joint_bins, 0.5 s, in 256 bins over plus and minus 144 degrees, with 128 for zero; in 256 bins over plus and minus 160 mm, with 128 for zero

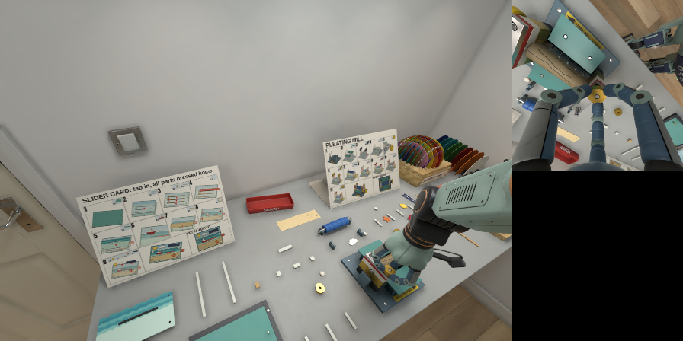R joints 33 3 126 8 42 -157, 286 -191 129, 1 -1 -100, -49 87 -1, 21, tips 0 -19 146, 16 9 146, -15 9 145. Torso joints 227. Base. Camera 61 202 668, 80 -8 -60, -10 -100 0

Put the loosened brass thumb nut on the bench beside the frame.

128 127 128 128 129 122 11 128 128 128 130 128 129 126 128 129 128 128 128 128
